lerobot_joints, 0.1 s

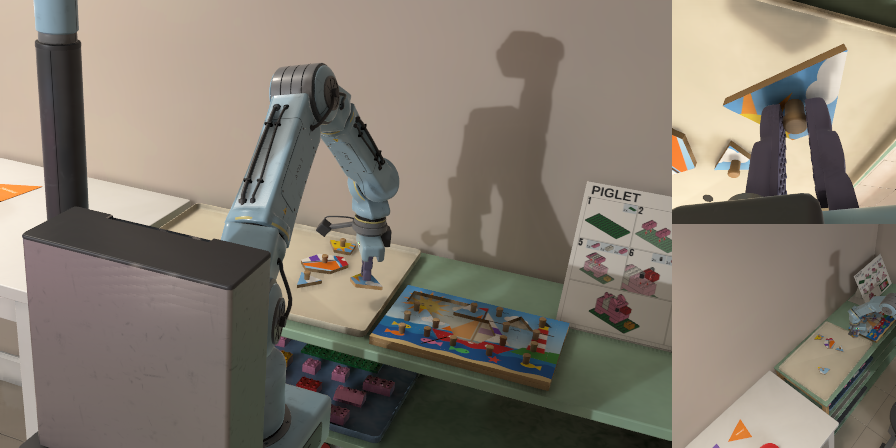R joints -11 50 -18 91 7 50 34, 625 -4 76, -1 -1 -100, -89 -46 2, 13. Torso joints 499. Base. Camera -910 -489 859, 87 31 -39, 37 -93 7
{"j1.pos": -11.2, "j2.pos": 49.8, "j3.pos": -18.1, "j4.pos": 91.3, "j5.pos": 6.7, "j6.pos": 49.9, "j7.pos": 34.1, "grip.pos": 18, "t1.pos": 498.9, "forward.pos": 0.0, "left.pos": 0.0, "turn_left.pos": 0.0}

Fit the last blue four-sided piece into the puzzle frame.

{"j1.pos": -2.1, "j2.pos": 51.2, "j3.pos": -13.1, "j4.pos": 86.5, "j5.pos": 0.2, "j6.pos": 51.6, "j7.pos": 16.1, "grip.pos": 13, "t1.pos": 498.9, "forward.pos": 0.0, "left.pos": 0.2, "turn_left.pos": 0.0}
